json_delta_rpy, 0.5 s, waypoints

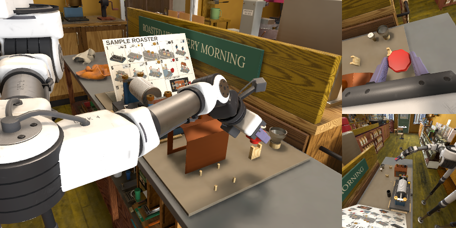R 751 -101 152, 73 22 -65, 28 -96 -1, 51. Base. Camera 395 -601 494, 22 86 -46, 97 -24 2

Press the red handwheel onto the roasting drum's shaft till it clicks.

{"arm": {"position": {"x": -32.2, "y": 30.2, "z": 78.5}, "rotation": {"roll": 15.5, "pitch": 20.5, "yaw": -9.2}, "grip": 0.37}, "base": {"forward": -0.1, "left": 0.0, "turn_left": 0.0}}
